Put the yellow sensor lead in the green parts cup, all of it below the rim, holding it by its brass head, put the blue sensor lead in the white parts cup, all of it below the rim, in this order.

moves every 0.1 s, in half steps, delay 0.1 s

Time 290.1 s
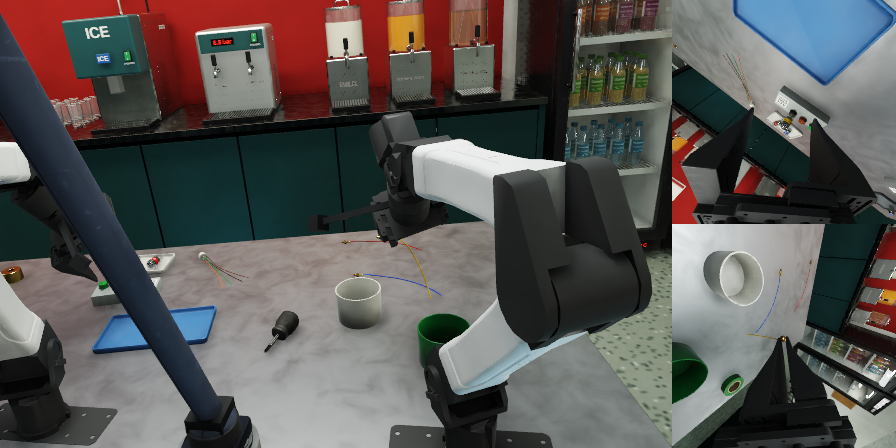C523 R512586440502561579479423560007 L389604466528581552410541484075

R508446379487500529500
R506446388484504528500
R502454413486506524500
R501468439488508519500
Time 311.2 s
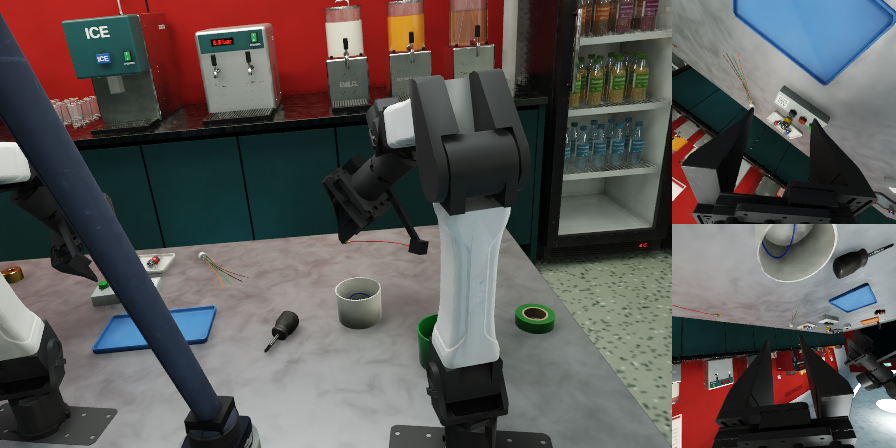C523 R497596463438565545442501419039 L389604466528581552410541484075

done
